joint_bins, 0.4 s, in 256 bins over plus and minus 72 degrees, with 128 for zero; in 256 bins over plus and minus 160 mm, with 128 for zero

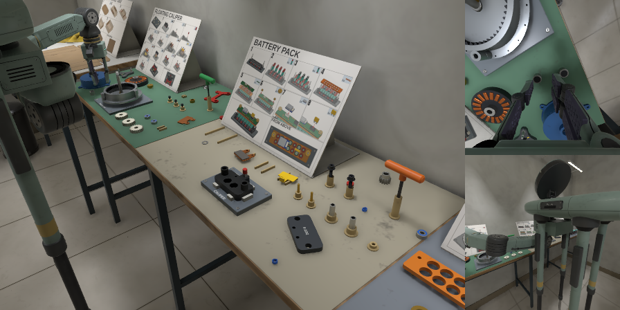R joints -102 100 84 79 81 98 143, 501 520 60, 0 -1 -100, -86 50 0, 34. Torso joints 587. Base. Camera 91 -1032 572, 48 71 -52, 81 -58 -5

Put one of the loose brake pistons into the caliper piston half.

129 127 129 129 129 127 127 72 128 128 128 128
